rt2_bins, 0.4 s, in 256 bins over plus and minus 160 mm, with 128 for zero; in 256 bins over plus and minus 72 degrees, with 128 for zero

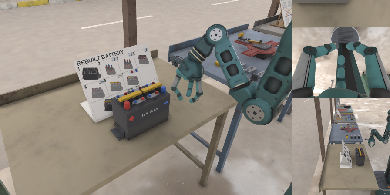R 338 90 218, -1 -1 -100, -45 -89 1, 31, tips 0 -24 152, 21 12 153, -21 12 152. Base. Camera -114 577 664, 68 -45 -57, -55 -84 1

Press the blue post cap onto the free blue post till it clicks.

1 128 128 128 128 128 128 201 128 128 128 128 128 128 128 128 128 128 128 128
